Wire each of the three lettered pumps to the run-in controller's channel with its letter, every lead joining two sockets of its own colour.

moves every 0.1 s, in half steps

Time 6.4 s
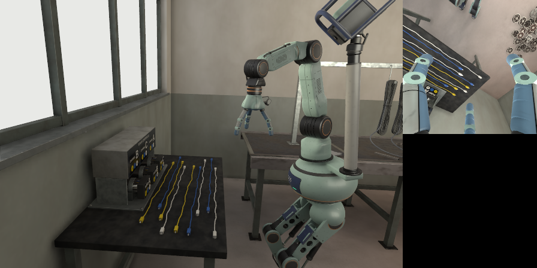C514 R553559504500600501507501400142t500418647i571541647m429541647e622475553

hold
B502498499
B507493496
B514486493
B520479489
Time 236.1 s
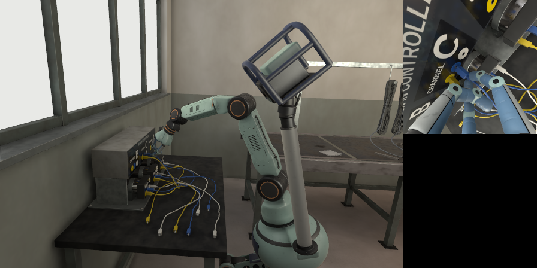C514 R438609565445583503583555495014t500528603i509501646m493502646e544535518

Ri474499485m524493484
hold
hold
hold
R492502501
R490504499
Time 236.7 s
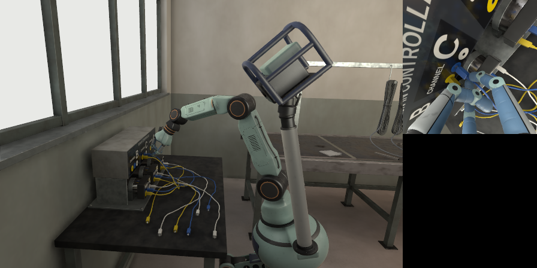C514 R438610565445584503583555495014t500528602i508503646m492503646e543535518

R484502499
R478500499
R472500500
R472502500
R476502500i494493496m508494495
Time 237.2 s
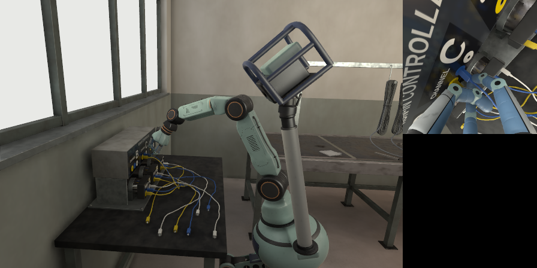C514 R434610564446584503584554495018t500528602i506510647m494508646e541537519

R482500499500500498500i492486493m511489491
R488500503499500490500t500500501i490478489m511483489
R492502503499502484500i487474485m513479486
R494500502501502484500i487475485m513477486
R494498500501500486500m513479487
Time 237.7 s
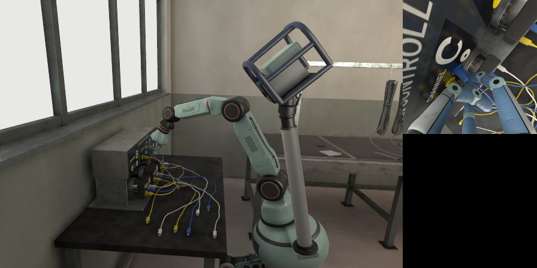C514 R435611564456590502590544494013t500528603i507502645m493500644e537539521

R492496501499500492500
hold
R486494503
R486494503502500502500
hold
hold
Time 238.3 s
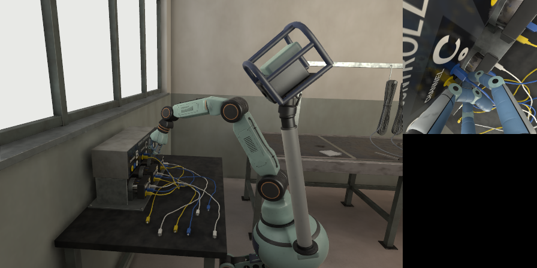C514 R436611564459591502591541494013t500528603i507499645m493497643e536539521

Ri502499499m491505503
Ri511506499m488507501
Rm489506499
Ri513503498m488504498
Ri510505501m490504501
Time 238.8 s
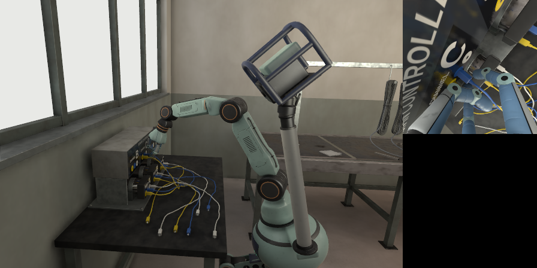C514 R434610565458591502591542495028t500528603i519505643m483505642e536540521

Ri502504503m496503504
R500500498i497503503m500504504
Rt500500499i495501502
Ri496501501m500503502
hold
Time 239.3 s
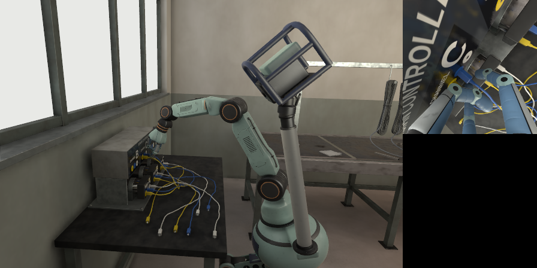C514 R434610564458591502591542494028t500528602i518509647m484507645e536540521

hold
R504494500t500500501i499500500m499503501
R508488499
R514476497500498500500
R520470493500496500500
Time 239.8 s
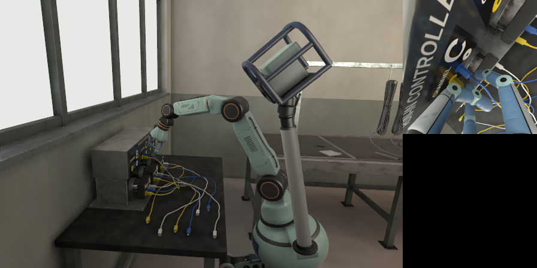C514 R436606564458591502591542495028t500529603i517510647m484509646e537539521

R529472482500490500500
R538478469500482500500
R547490457500474500500
R553500449500470500500
R554506442500466498500
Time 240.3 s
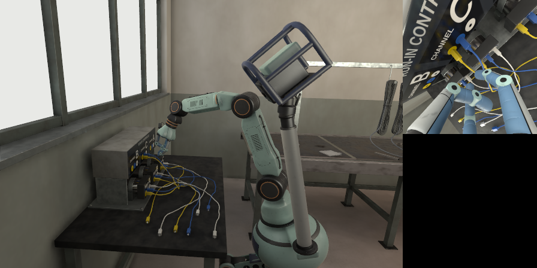C514 R448603553458591494590542514028t500528603i517510647m484509646e547533515

R554508440500464498500
R556510438500462498500
R556510440500462500500
R554510440500462500500
R548510441500464498500
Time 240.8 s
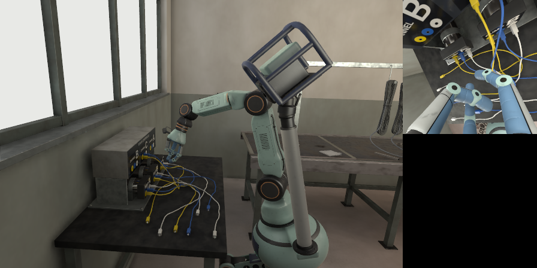C514 R463606536463591480579542545028t500529603i517510647m484509646e559529508

R536516438500464498500
R520522437500464498500
R500528436498464498500
R482532437498464498500
R472536436500464500500
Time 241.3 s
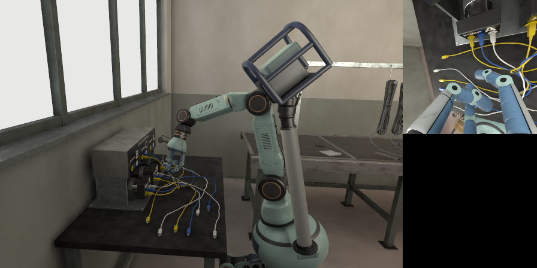C514 R465613519473591469560541568028t500528603i517510647m484509646e560529507

R470538434500462500500
R468538434500464500500
R468538434500464500500
R468538434498464500500
R468538434498464500500
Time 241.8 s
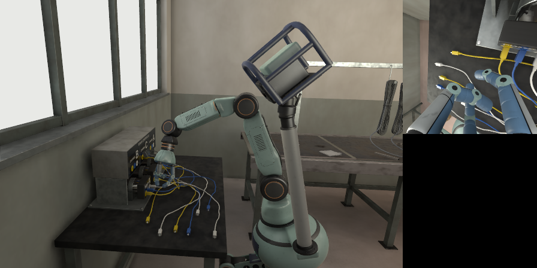C514 R456623500486591462534541585028t500528603i517510647m484509646e547533510

R468538436500464500500
R470538436500464502500
R472540440498466502500
R475540448498468500500
R481540461500472500500
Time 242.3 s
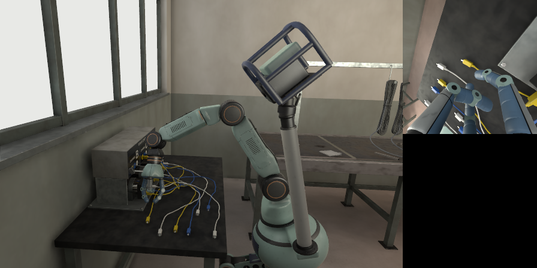C514 R449634485498591459505541591028t500529603i517510647m484509646e532541508

R488536475500478500500
R493526488500484502500
R498518496500490502500
hold
hold
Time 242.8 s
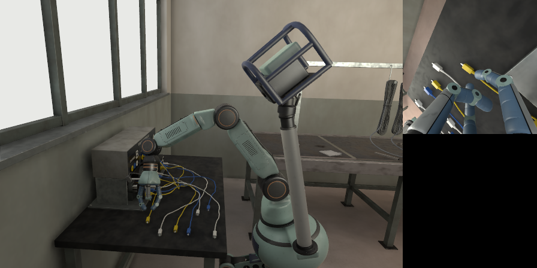C514 R448639482502591460495540591028t500529603i517510647m484509646e526545507

R500500502
hold
hold
hold
hold
R499508492
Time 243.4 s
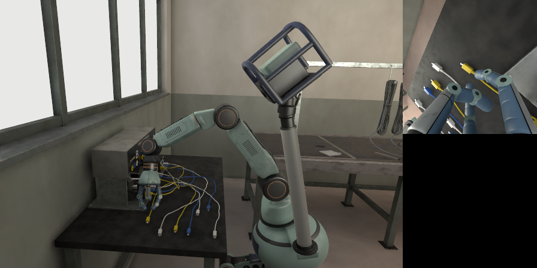C514 R448639482502591460495540591028t500528603i517510647m484509646e526545507

R501516482
R500524476500500498500
R500528474
R499526480
R499520488
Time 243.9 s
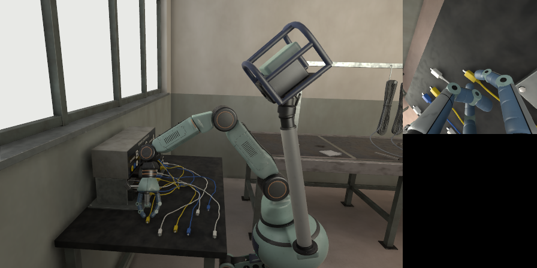C514 R448645477503591460495540591028t500528603i517510647m484509646e523547506

R500512496
R500508498
hold
hold
hold
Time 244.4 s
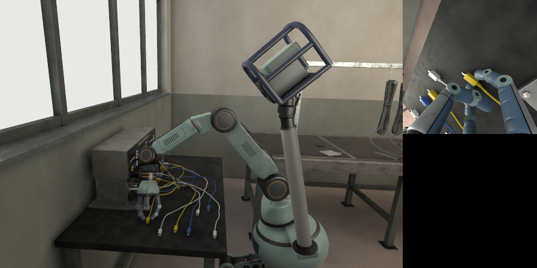C514 R448647476503591460495541591028t500529603i516509647m484509646e523547505

hold
Ri501501500
hold
hold
Ri487493498m513493498
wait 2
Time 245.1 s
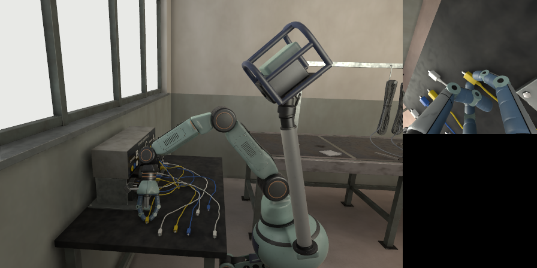C514 R448647476503591460495541591021t500529603i513506647m488506647e523547505

Ri484492494m515493494
Ri481493491m519493491
hold
Ri482497492m519497492
hold
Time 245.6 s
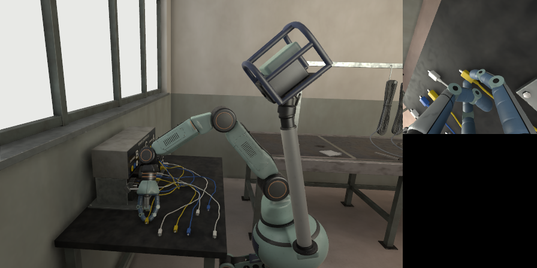C514 R448647476503591460495541591019t500528603i512501648m489501647e523547505

Ri481498492
hold
hold
R500494500
R502486502500502500500
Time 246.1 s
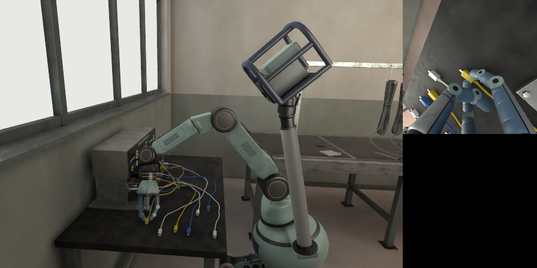C514 R448647476503591460495541591019t500529603i512501648m489501648e523547505

R502474504500508500500
R502464506500514498500
R503454508498522496500
R501446512498528496500
R503446516500532496500
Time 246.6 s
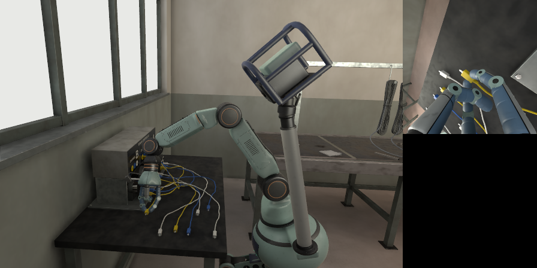C514 R448636478498591459511541590019t500528603i512501648m489501648e529542506

R503446516500536496500
R505446520498536494500
R505446522498536494500
R504448524498536496500
R506448524498536496500
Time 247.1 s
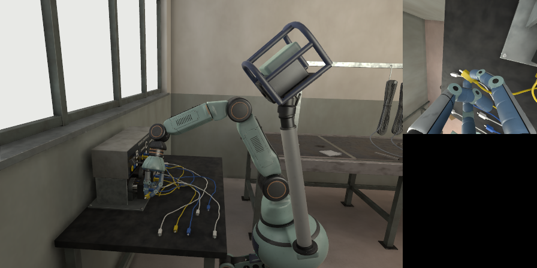C514 R449622484488591460542541581019t500529603i512501648m489501648e539536507

R506450526498536496500
R506450528498536496500
R508454532498536496500
R510458535498536496500
R513462541496536496500
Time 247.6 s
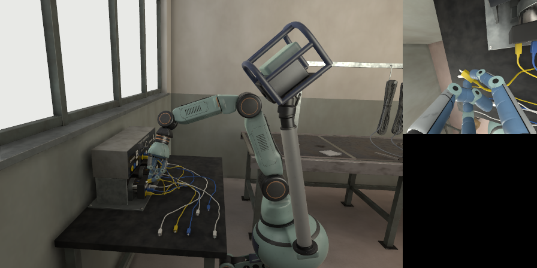C514 R451609492478591464568541561019t500528603i512501648m489501648e549532508

R513466543496536496500
R507472546496538496500
R497478546498538498500
R485486547498536498500
R475492548496536498500
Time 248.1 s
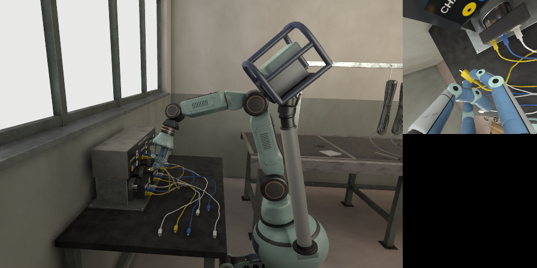C514 R451602504468590470585541532019t500529603i512501648m489501648e555530508

R469496544496536498500
R467500542496536498500
R466508536496536500500
R466516528496536500500
R467522518496532500500
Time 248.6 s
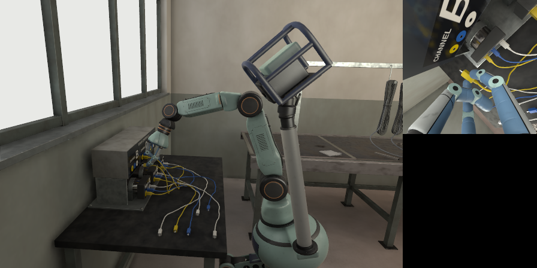C514 R442603515460589478591541500019t500528603i512501648m489501648e550532509

R468524508498526500500
R472520504498516500500
R476512502500508500500
R482506501500504502500
R490502501500502502500
